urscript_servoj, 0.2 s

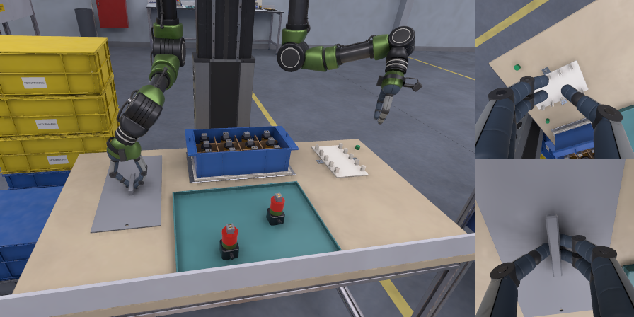R joints 13 -11 93 -37 -76 -96, 375 -346 20, 0 5 -100, -1 100 5, 8, tips 0 -13 144, 12 12 146, -12 12 146. L joints 54 -5 115 41 -103 107, 341 460 190, 0 0 -100, 85 -52 0, 17, tips 0 18 145, 12 -17 147, -12 -17 146. Torso joints 844. Base. Camera 1145 -202 561, -83 19 -52, 19 98 5
servoj([0.2221, -0.1916, 1.6284, -0.6487, -1.3233, -1.6730]) # right
rq_move(239) # right
set_thumb([0.000, -0.013, 0.144]) # right
set_index([0.012, 0.012, 0.146]) # right
set_middle([-0.012, 0.012, 0.146]) # right
servoj([0.9432, -0.0830, 2.0132, 0.7141, -1.7972, 1.8615]) # left
rq_move(220) # left
set_thumb([0.000, 0.018, 0.145]) # left
set_index([0.012, -0.017, 0.147]) # left
set_middle([-0.012, -0.017, 0.146]) # left
set_torso([0.844])
set_base([0.000, 0.000, 0.0000])

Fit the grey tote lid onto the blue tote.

servoj([0.2236, -0.2064, 1.7203, -0.6396, -1.3836, -1.7212]) # right
rq_move(255) # right
set_thumb([0.000, 0.011, 0.132]) # right
set_index([0.012, -0.009, 0.137]) # right
set_middle([-0.012, -0.008, 0.138]) # right
set_thumb([0.000, 0.017, 0.145]) # left
set_middle([-0.012, -0.017, 0.147]) # left
set_base([0.000, 0.000, -0.0002])
